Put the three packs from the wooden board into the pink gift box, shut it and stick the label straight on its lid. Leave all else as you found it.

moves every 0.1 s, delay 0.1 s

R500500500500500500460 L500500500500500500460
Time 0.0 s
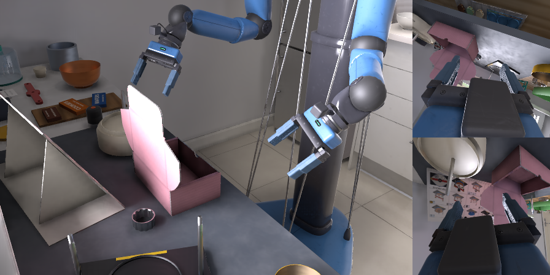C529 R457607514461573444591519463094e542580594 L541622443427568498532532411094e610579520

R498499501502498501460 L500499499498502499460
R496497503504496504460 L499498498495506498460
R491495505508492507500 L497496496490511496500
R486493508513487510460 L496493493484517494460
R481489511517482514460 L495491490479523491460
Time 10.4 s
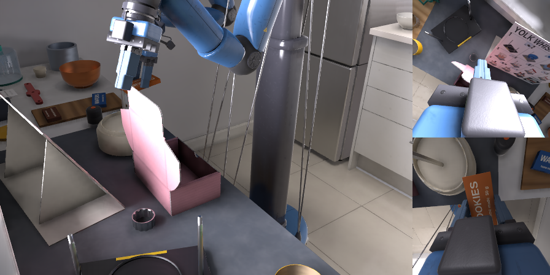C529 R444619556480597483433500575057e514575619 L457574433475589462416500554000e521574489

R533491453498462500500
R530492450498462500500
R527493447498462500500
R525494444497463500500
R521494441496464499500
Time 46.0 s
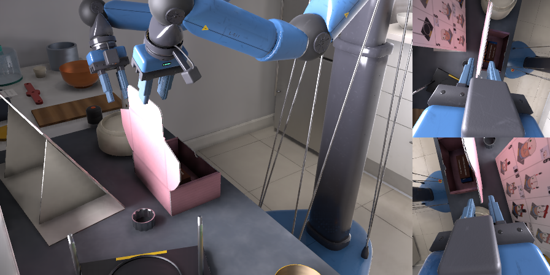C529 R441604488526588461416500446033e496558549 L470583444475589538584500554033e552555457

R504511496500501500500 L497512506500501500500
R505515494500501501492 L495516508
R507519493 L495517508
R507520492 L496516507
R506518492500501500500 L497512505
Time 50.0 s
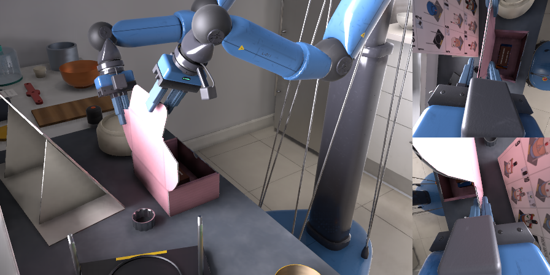C529 R445618482525588460415500447007e499559547 L472592449449583522579536550034e570571468

L515490476504500494500
L515497468506500492500
L515506462507500489500
L514514461508500488500
L512522465508500489500
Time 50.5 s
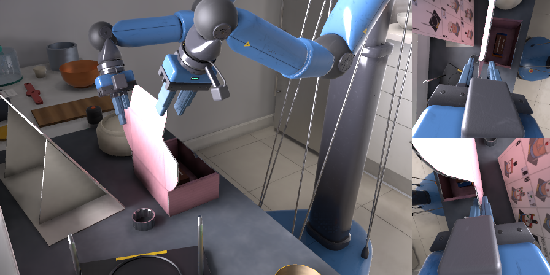C529 R446618482525588460415500447007e499559547 L480588435461587529583520552034e565565458

L508526473506500491500
L503528485504500493500
L499527496502500495500
L497522503501500498500
L496515506
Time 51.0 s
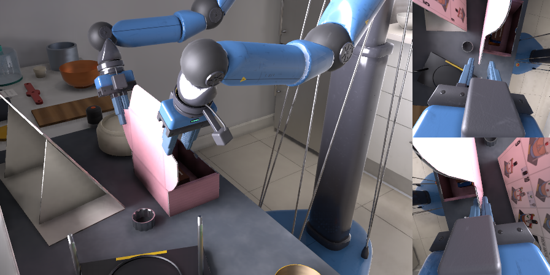C529 R445618482525588460415500447007e499559547 L483603423475588540585500553034e561558449

L498507504
hold
hold
hold
L499503501500500500493
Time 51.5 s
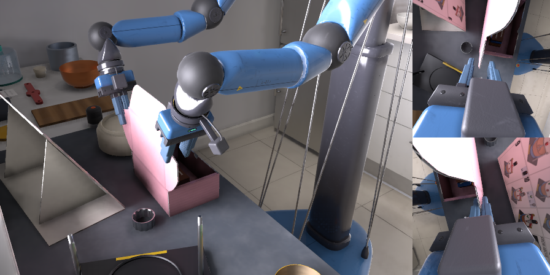C529 R446618482525588460415500447007e499559547 L482607424475588540585500553034e560558449

L497507503500500500490
L495512505
L494516507
L494518508
L495516507
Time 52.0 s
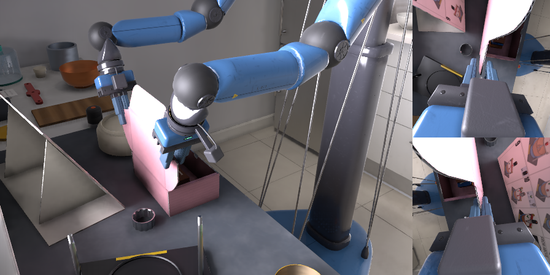C529 R446618482525588460415500447007e499559547 L480613427475588540585500553024e559557450

L497512505499500500500
L498508504499500500477
hold
hold
hold
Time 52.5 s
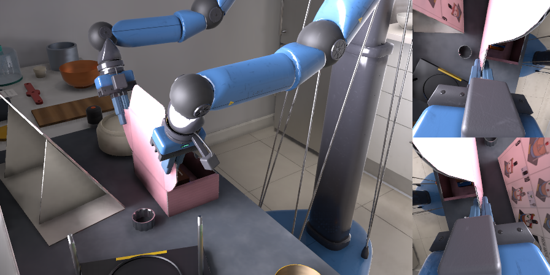C529 R446618482525588460415500447007e499559547 L478618429475589539585500553007e558557451

hold
R501500500500503500500 L500500501500497500500
R501499500500507500500 L501500501500494500500
R503499500500512500500 L502500503500489500500
R504500501500517500500 L503500504500483500500
R506500501500521500500 L504500505500479500500
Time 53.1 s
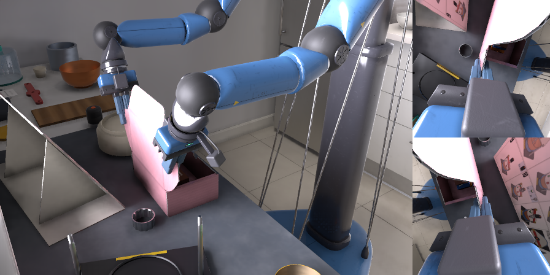C529 R446618483519588457409500459007e502562548 L479618429470589536577500564007e561560453

R506499501500524500500 L505500506500476500500
R507499500500526500500 L504500506500474500500
R507500500500526500500 L503500506500474500500
R507500499500526500500 L502500507500474500500
R506500498500526500500 L502500507500475500500
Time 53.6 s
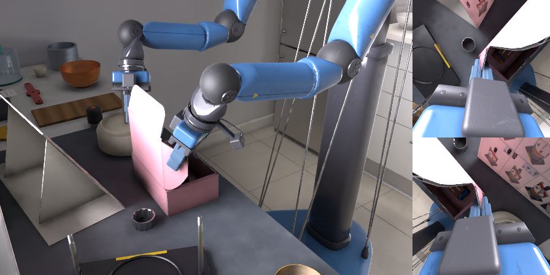C529 R449618483498588453400500505007e516572555 L481618432457589518540500592007e572571463

R506500498500524500500 L501500507500476500500
R506500498500524500500 L501500507500476500500
R506500497500524500500 L500500506501476500500
R505500497500523500500 L500500506501477500500
R505500496500522500500 L499500506500478500500
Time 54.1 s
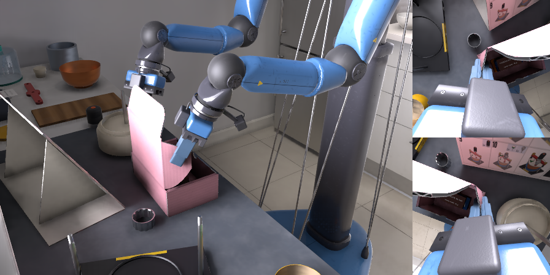C529 R452618482476588459413500550007e526576557 L481618435453588497494500600007e579576472

R505500496499522500500 L499500506500478500500
R505500497499521501500 L499501506500479501500
R505501497498520502500 L500502506499480503500
R507502499496517505500 L503503507497483506500
R509504501494513508500 L505505507496486509500
